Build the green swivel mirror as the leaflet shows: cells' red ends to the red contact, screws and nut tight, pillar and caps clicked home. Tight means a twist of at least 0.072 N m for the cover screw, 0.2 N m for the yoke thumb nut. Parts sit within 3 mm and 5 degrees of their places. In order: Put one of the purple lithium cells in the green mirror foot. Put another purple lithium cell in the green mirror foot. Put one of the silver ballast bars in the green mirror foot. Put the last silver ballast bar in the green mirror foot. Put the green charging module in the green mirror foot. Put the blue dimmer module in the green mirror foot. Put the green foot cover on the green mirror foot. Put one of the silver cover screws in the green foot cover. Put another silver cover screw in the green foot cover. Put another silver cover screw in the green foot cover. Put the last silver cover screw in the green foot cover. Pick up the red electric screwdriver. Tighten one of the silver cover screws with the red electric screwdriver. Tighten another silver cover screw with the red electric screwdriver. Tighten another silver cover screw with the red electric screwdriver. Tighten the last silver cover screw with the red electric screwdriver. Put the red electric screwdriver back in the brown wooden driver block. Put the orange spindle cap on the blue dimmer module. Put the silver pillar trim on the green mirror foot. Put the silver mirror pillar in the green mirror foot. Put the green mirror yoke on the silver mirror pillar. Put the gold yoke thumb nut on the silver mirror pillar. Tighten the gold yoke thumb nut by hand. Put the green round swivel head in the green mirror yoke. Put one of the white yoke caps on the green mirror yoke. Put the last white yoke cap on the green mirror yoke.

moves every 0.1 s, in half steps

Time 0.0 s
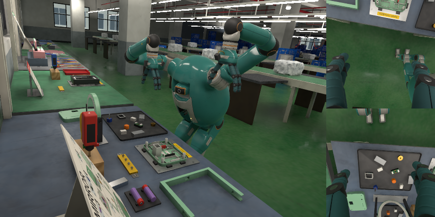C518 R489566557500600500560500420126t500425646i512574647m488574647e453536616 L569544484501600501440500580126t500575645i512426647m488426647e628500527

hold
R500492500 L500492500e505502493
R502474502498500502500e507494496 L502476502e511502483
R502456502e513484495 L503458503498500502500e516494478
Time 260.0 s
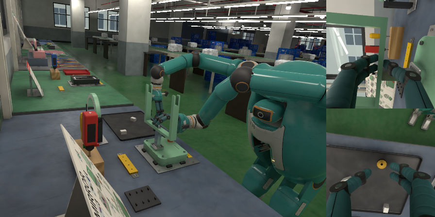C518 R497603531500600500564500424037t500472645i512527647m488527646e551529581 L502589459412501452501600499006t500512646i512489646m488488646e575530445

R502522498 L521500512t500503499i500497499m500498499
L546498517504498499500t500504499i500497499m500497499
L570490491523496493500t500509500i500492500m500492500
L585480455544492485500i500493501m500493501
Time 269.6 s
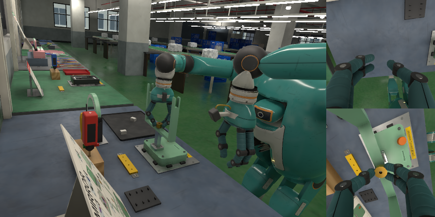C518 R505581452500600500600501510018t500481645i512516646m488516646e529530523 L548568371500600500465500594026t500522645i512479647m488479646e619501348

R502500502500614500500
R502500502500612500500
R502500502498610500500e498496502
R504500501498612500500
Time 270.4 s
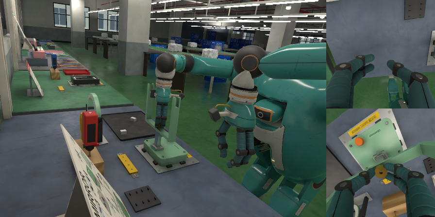C518 R505581452499600499506499400018t500481645i512516646m488516646e529530523 L548568371500600500465500594026t500522645i512479647m488479646e619501348

R504500499500612500500
R504500499498612500500
R504500499498612500500e500496500
R503500497498612498500
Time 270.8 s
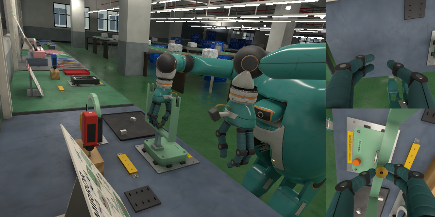C518 R505581452499600500422499437018t500482645i512517646m488517646e529529523 L548568372500600500465500594026t500522645i512479647m488479646e619501348

R503500497498612500500
R502500498498610500500
R502500498498612500500e500496498
R502500498498614500500
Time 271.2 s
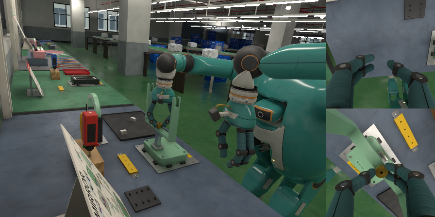C518 R505581452499600500402499518017t500482645i512517646m488517646e529529523 L548568372500600500465500594026t500522645i512479647m488479646e619501348

R500500498498610500500
R500500498498612500500e500496498
R500500498500612500500
R500500500498612500500
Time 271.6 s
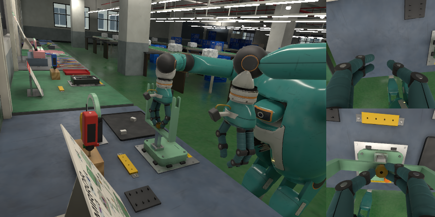C518 R505581452499600500440500580017t500482645i512517646m488517646e529529522 L548568372500600500465500594026t500522645i512479647m488479646e619501348

R500500500498604500500
R500500500500564500500
R500500500500522500500
hold
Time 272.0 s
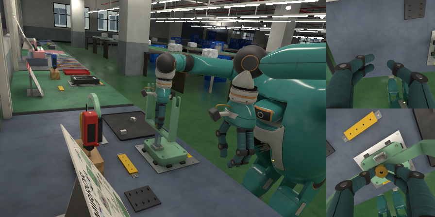C518 R505581452500600500495500600017t500482645i512517646m488517646e529530522 L548568371500600500465500594026t500522645i512479647m488479646e619501348

hold
Rt500507498i500493498m500494499 L490512521509490502500t500504500i500495500m500496500
R500500500500492500500t500502499i500498499m500498499 L479526543519478504500t500507500i500493500m500493500
R500500500500452500500t500499500i500501500m500501500e500494500 L466540571532464506500
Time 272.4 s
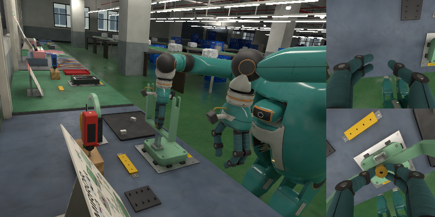C518 R505581452500600500493500600018t500481645i512517646m488517646e529530522 L546571376498600506458493591032t500525645i512476647m488476646e617503348

R502500500502408500500t500498500i500502500m500502500 L458550593542450507500
R502500500502388500500i500502500m500502500 L457550605552440503500
R500502500500384500500m500502500 L458542609558434496500e477540499
R500500500500384500500e501498504 L458528603565432490500e481540498
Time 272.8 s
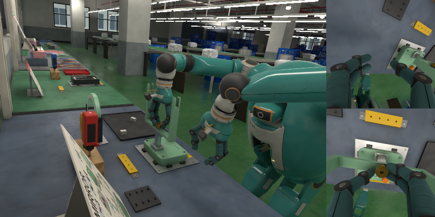C518 R505581452500600500433500574023t500479645i512520647m488519646e529530523 L537580396489593534429468563039t500529645i512472647m488472646e611511348

R500500502502384500500 L462520592568430484500
R500498502502384500500 L463508577569430479500
R500502502502384500500m500501500 L466502562568434475500
R500498500502384500500e500496500 L466494544568438471500
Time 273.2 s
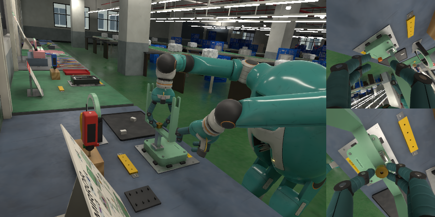C518 R505581452499600500401499484023t500479645i512520647m488520646e529530523 L528583417471567568406467492040t500529645i512472647m488472646e609521347

R500500500502382500500 L469490529567442469500
R498500500502384500500t500499500i500501500 L475490516554454476500
R498500502502384500500 L483494506537468482500
R500500502502384500500e500498502 L490496502521484492500
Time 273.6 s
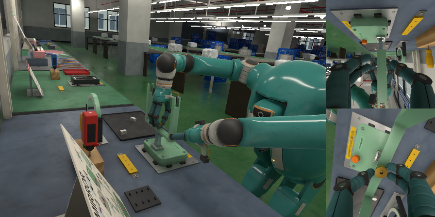C518 R505581452499600500450500414024t500479645i512521647m488521646e529530523 L522580422456545578412497452040t500529645i512472647m488472646e611531345

R500500500502384498500
R498500498502384498500
R498502500502384500500 L500500500500500500500
R500500500500384500500e500496502
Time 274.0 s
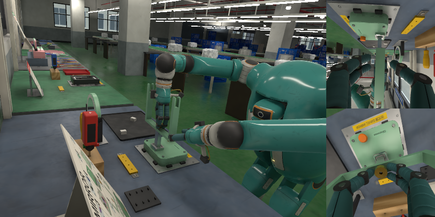C518 R505581452500600500535500406025t500478645i512521647m488521646e529530523 L521580422454542578414500450040t500529645i512472647m488472646e612532344

R500498500500384500500
R500498498502384500500
R500502498502384500500
R500500498500386500500e498498500
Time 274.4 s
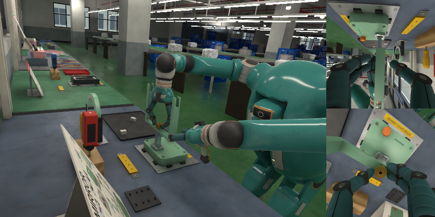C518 R505581452500600500591500458025t500478645i512521647m488521646e529530522 L521580422454542578414500450040t500529645i512472647m488472646e612532345

R500500500500384500500 L500500500
R500498500502382500500
R500498498502384500500
R502500498502386500500e502496500
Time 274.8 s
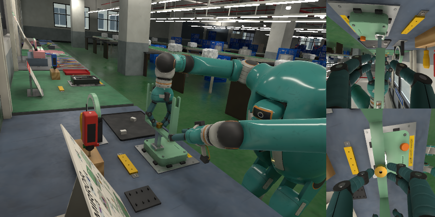C518 R505581452500600500585500553025t500478645i512521647m488521646e529530522 L521580422454542578414499450040t500529645i512472647m488472646e612532344

R502502500500392500500
R500500500500434500500
R500502500500478500500
hold
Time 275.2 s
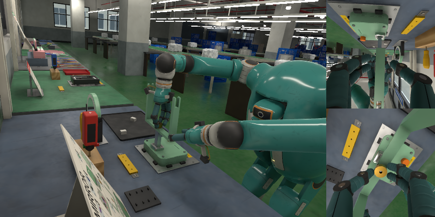C518 R505581452500600500547500588025t500478645i512521647m488521646e529530522 L521580422454542578414499450040t500529645i512472647m488472646e612532344

hold
Rt500503500i500496500m500496500 L502502510
R500500500500508500500t500504500i500495500m500495500 L503504522
R500500500500548500500t500504500i500495500 L497508525
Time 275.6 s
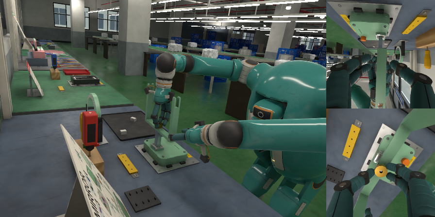C518 R505581452500600500549500587021t500480645i512519647m488518647e529530522 L522580424454542578414499450040t500529645i512472647m488472646e611532345

R498500502500592500500t500499500i500500499m500495500 L489510525
R498500502498612500500i500501500m500495500e498496502 L488510521
R500500502498616500500t500503499i500498499m500498499 L490510519
R500500502500616500500t500509497i500494498m500497498 L492508512
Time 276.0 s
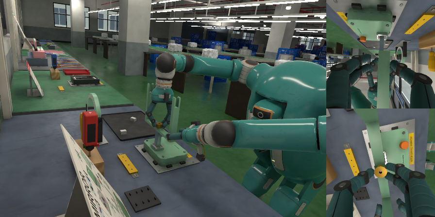C518 R505581452500600500593501538021t500478646i512519647m488516647e529530523 L520583429454542578413500450040t500529645i512472647m488472646e607534347

R500500500500616500500t500513496i500491497m500494497e502496500 L494504509
R500500502498616500500i500492498m500492497
R500500502498618500500
R502500502500616500500
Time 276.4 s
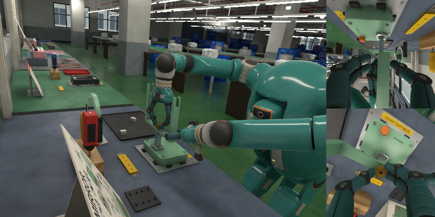C518 R505581452499600500582500442018t500481645i512516646m488516646e529530523 L519583430454542578414499450040t500529645i512472647m488472646e606534348

R502500502500616500500e500496502 L500500500
R502500502498616500500
R504500501498614500500
R504500501498616500500
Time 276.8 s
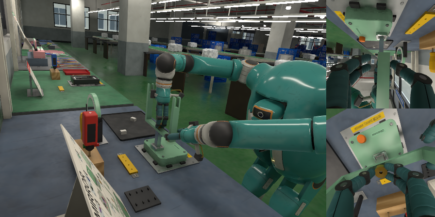C518 R505581452499600500507500400017t500481645i512516646m488516647e529530523 L519584430454542578414499450040t500529645i512472647m488472646e606534348

R504500499498616500500e500496500
R504500499498616500500
R504500499498616500500
R504500499498616498500e500498498
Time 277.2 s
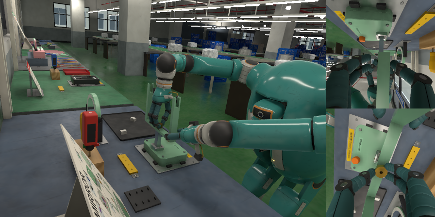C518 R505581452499600500427499432017t500481645i512516646m488516647e529530523 L519583430454542578414499450040t500529645i512472647m488472646e606534348

R503500497498614498500
R503500497500616500500
R502500498500616500500e500496498
R502500498498616500500
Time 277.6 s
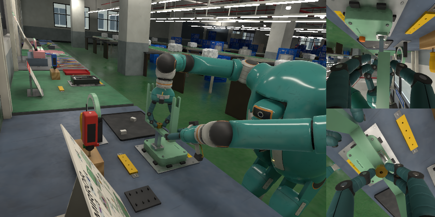C518 R505581452500600500401500512017t500482645i512517646m488517647e529529523 L519584430454542578413500450040t500529645i512472647m488472646e606534348

R502500498498616500500
R502500498498614500500
R500500498498616500500e502496498
R500500498498616500500 L500500500
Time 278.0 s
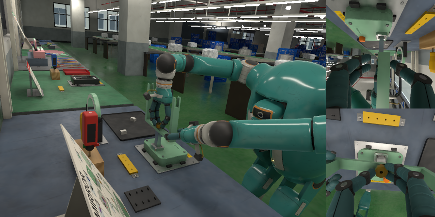C518 R505581452500600500447500585017t500482645i512517646m488516647e529529523 L519584430454542578414499450040t500529645i512472647m488472646e606534348

R500500498500608500500
R500500500500568500500i500491497m500491497
R500500500
R500500500500504500500
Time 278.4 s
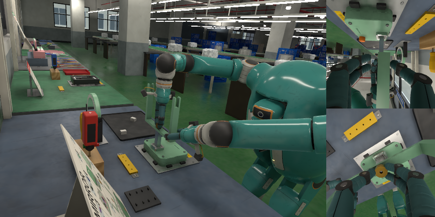C518 R505581452500600500495500600017t500482645i512517646m488516647e529529522 L519584430454542578414499450040t500529645i512472647m488472646e606534348

hold
hold
Rt500507498i500493498m500493498 Lt500496500i500505500m500504500
Rt500502499i500498499m500498499 Lt500490500m500510500
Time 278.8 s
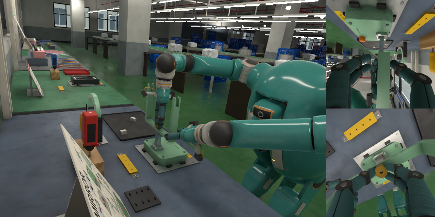C518 R505581452500600500496500600018t500482645i512517646m488516647e529529522 L519583430454542578414499450038t500528645i512473647m488473646e606534348

Rt500499500i500501500m500501500 Lt500495500i500505500m500506500
Rt500498500i500502500m500502500 Lt500495500i500505500m500505500
Rt500498500i500503500m500503500 Lt500497500i500505500m500503500
Rt500498500 Lt500497499i500502499
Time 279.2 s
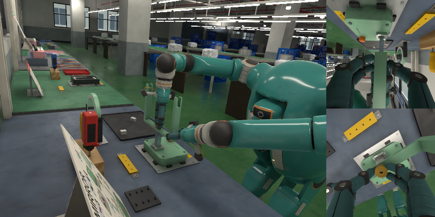C518 R505581452500600500496500600024t500479645i512520647m488519647e529529522 L519583430454542578414499450023t500520645i512480647m488481647e606534348

Rt500499500 Lt500494498i500504499m500505499
Ri500501500m500502500 Lt500490497i500507498m500508498
R500500500500492500500m500501500 Lt500490497i500508498
R500500500500450500500 Lt500490497m500508497
R502500500500408500500e498496502
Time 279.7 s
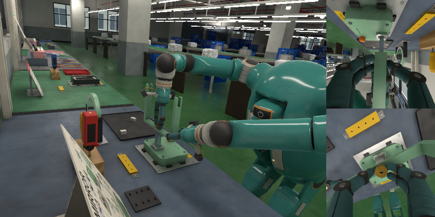C518 R505581452500600500479500598025t500478645i512520647m488521647e529530522 L519583430454542578413499450020t500518645i512481646m488482646e606534348

R502500502502390500500 Lt500492497
R500500502502386500500 Li500506498m500507498
R500498500500384500500 Lt500493498
R500502500502384500500e500498502 Lm500506498
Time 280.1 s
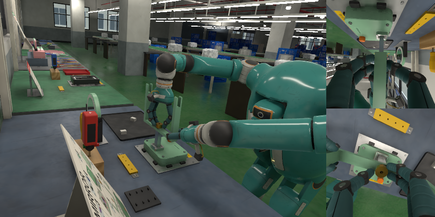C518 R505581452499600500412500548025t500478645i512521647m488521647e529530523 L519583430454542578414499450020t500518645i512481646m488482646e606534348

R500500502502384500500
R500500502502384500500 Li500505499
R500500500502384500500 Lt500493498
R500500500502384500500e500498500
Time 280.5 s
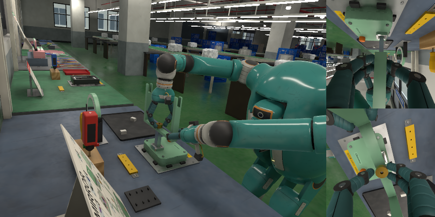C518 R506581452499600500404499473025t500478645i512521647m488521647e529530523 L519583430454542578414499450020t500518645i512481646m488482646e606534348

R498500500502384498500 Lt500494498m500505498
R498500502502384498500 Li500504498
R500500502500384500500e500498502 Lt500495499i500504499m500505499
R500500500500384500500
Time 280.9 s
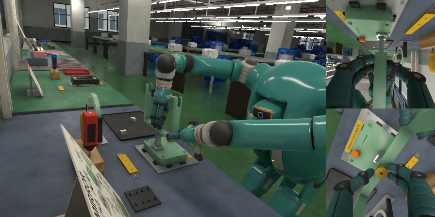C518 R505581452500600500470500405025t500478645i512521647m488521647e529530523 L519583430454542578414499450020t500519645i512481646m488482646e606534348

R498500500502384500500 Lt500495498
R498502500502384500500
R500500498500386500500e500496500 Lt500496498i500503499m500504498
R500500498502384500500 Lm500503499
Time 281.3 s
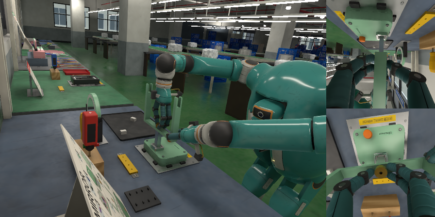C518 R505581452500600500555500416025t500478645i512521647m488521647e529530523 L519583430454542578414499450021t500519645i512481647m488482647e606534348

R500498500502384500500 Lt500496499m500504499
R500500498502382500500 Lt500494498i500504498m500505498
R500500498500384500500 Lt500493498i500505498m500506498
R500500498500384500500e500496500
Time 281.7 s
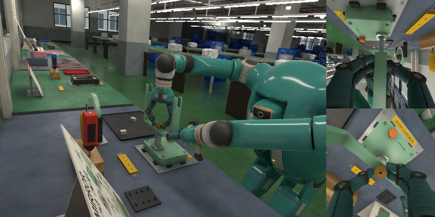C518 R505581452500600500598500478025t500478646i512521647m488521647e529531522 L519583430454542578414499450020t500519645i512481646m488482646e606534348

R500500500502384500500 Lt500492497m500506498
R500500500502384500500
R502502498502384500500
R502500498500392500500 Li500505499
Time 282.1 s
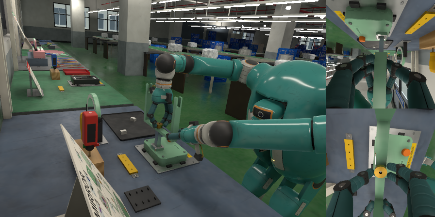C518 R505581452500600500578500562025t500478646i512521647m488521647e529531522 L519583430454542578414499450020t500519645i512481646m488482646e606534348

R500500500500434500500e500494502
Lt500492498i500506499m500507498
R500498500500496500500 Li500506498
hold
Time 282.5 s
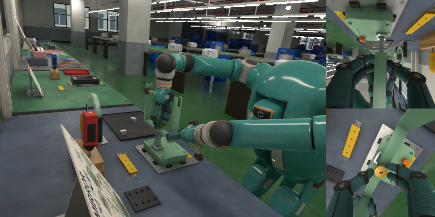C518 R505581452500600500547500588025t500478646i512521647m488521647e529530522 L519583430454542578414499450020t500518645i512481646m488482646e606534348

Lt500493497i500505498m500506498
Rt500504500i500496500m500495500 Lt500494498i500504499m500505498
Rt500505500i500495500 Lt500495498i500503499
Rt500505500i500495500m500494500
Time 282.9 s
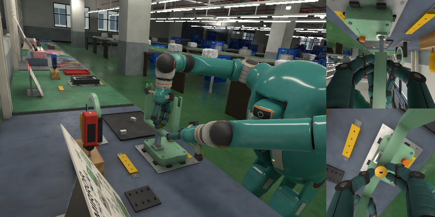C518 R505581452500600500547500588020t500480646i512518647m488517647e529530522 L519583430454542578414499450020t500519645i512481646m488482646e606534348

Rt500499500i500499500m500494500 Lt500494498i500504499
Rt500504499i500497499m500497499 Lt500493498i500505499
Rt500508497i500494498m500495498 Lm500506499
Rt500512496i500492497m500494497
Rt500509497i500494498m500495498
R500500500500508500500t500509497i500493498m500494498 Lt500494498m500506498
R500500500500550500500 Lt500495498i500503499m500505498
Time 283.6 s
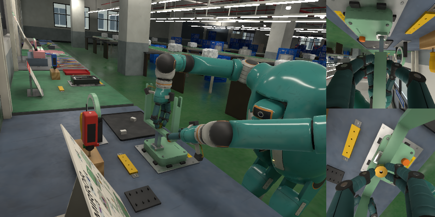C518 R505581452500600500549500587018t500481646i512517647m488516647e529530522 L519583430454542578413499450020t500518645i512481647m488482647e606534348

R500500500498594500500 Lt500496498m500504498
R500500502498612500500 Lt500496499i500502499
R500500502500616500500t500510497m500493498e500496502 Li500503499m500504499
R500500502500616500500t500511496i500492497m500493497 Lt500493498i500505499m500506499
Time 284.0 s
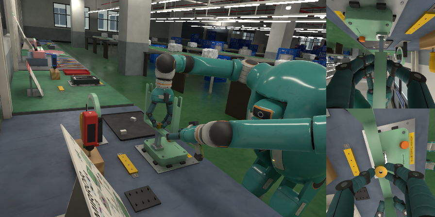C518 R505581452500600500596500527018t500481646i512517647m488515647e529530522 L519584430454542578414499450021t500519645i512481646m488482646e606534348

R500500502498616500500t500513495m500492497 Lm500506498
R501500504498616500500 Lm500507498
R503500503500616500500e500496502 Li500504499m500506498
R502500502500616500500 Lt500495498m500505498
